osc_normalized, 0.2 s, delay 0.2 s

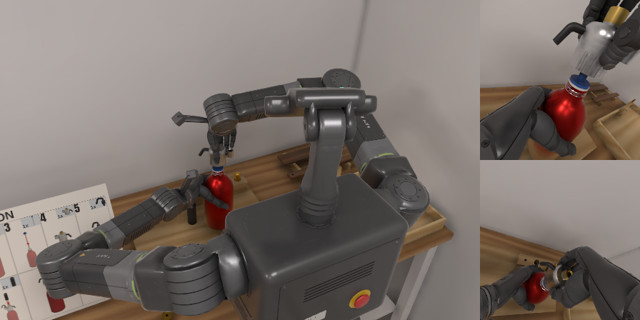R 463 -5 272, -1 0 -100, 92 -39 -1, 39, tips 15 22 124, 21 76 125, 4 76 125, -12 69 121, -28 71 109. L 462 -15 121, -14 -82 -55, -98 17 -2, 83, tips 14 6 124, 21 -91 125, 4 -91 126, -13 -93 122, -28 -88 110. Base. Camera -443 359 1002, 71 -34 -61, -43 -90 1

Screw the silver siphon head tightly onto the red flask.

[0.002, 0.005, -0.059, 0.000, 0.000, 0.000, 0.49, 0.000, 0.000, 0.000, 0.000, 0.000, 0.000, 0.000, 0.000, 0.000, 0.000, 0.000, 0.000, 0.000, 0.000, 0.000, 0.000, 0.000, 0.000, 0.000, 0.000, 0.000, -0.41, 0.000, 0.000, 0.000, 0.000, 0.000, 0.000, 0.000, 0.000, 0.000, 0.000, 0.000, 0.000, 0.000, 0.000, 0.000, 0.000, 0.000, 0.000]
